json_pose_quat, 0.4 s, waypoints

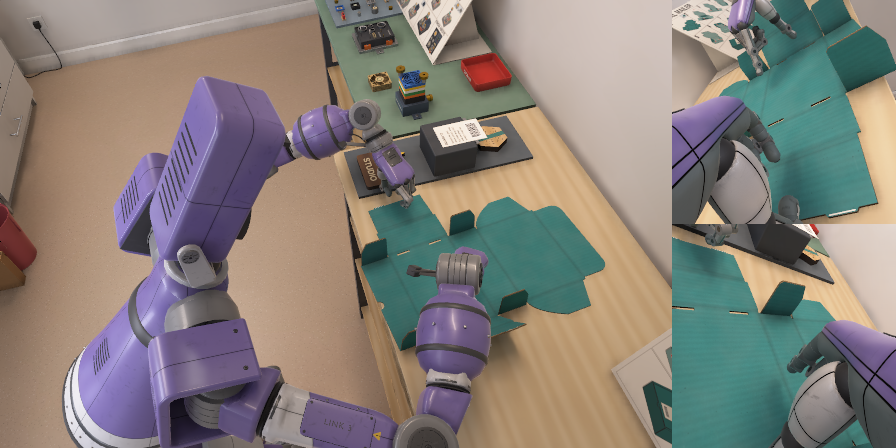R 565 -63 912, 0 0 -100, 71 71 0, 70, tips 15 -12 123, 15 101 125, 6 43 75, -10 40 67. L 551 221 890, 3 -14 -99, -25 96 -14, 22, tips 17 -21 106, 17 -73 107, 6 -44 74, -10 -40 66. Base. Camera 200 -595 1898, 15 62 -77, 93 -34 -10
{"right": {"position": [0.565, -0.063, 0.912], "rotation": [0.002, -0.382, -0.924, 0.002], "gripper": 0.070, "thumb": [0.015, -0.012, 0.123], "index": [0.015, 0.101, 0.125], "middle": [0.006, 0.043, 0.075], "ring": [-0.010, 0.040, 0.067]}, "left": {"position": [0.551, 0.221, 0.890], "rotation": [0.007, -0.128, 0.989, -0.071], "gripper": 0.022, "thumb": [0.017, -0.021, 0.106], "index": [0.017, -0.073, 0.107], "middle": [0.006, -0.044, 0.074], "ring": [-0.010, -0.040, 0.066]}, "base": [0.000, 0.000, 0.000]}

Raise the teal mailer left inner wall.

{"right": {"position": [0.565, -0.061, 0.909], "rotation": [0.000, -0.382, -0.924, 0.000], "gripper": 0.075, "thumb": [0.015, -0.015, 0.122], "index": [0.015, 0.110, 0.122], "middle": [0.006, 0.044, 0.079]}, "left": {"position": [0.550, 0.220, 0.889], "rotation": [0.007, -0.129, 0.989, -0.070], "index": [0.017, -0.073, 0.108]}}
